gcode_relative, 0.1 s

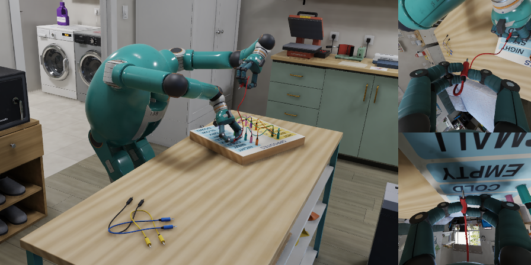R 568 -44 63, 60 -23 -76, 35 94 -1, 4, tips 0 -12 129, 12 9 130, -12 9 130. L 578 -36 315, -7 -74 -67, 31 63 -72, 3, tips 0 13 130, 12 -10 131, -12 -5 130. Base. Camera 1202 -1532 705, -45 82 -35, 87 50 6

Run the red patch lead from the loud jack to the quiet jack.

T1 G91 G1 X0.0 Y0.0 Z0.0 A0.0 B0.0 C0.0 S0.0
T1 M100 (thumb) 0.0 -4.6 2.1
T1 M100 (index) 0.0 4.5 2.0
T1 M100 (middle) 0.0 5.0 2.5
T2 G91 G1 X0.0 Y0.0 Z0.0 A0.0 B0.0 C0.0 S0.0
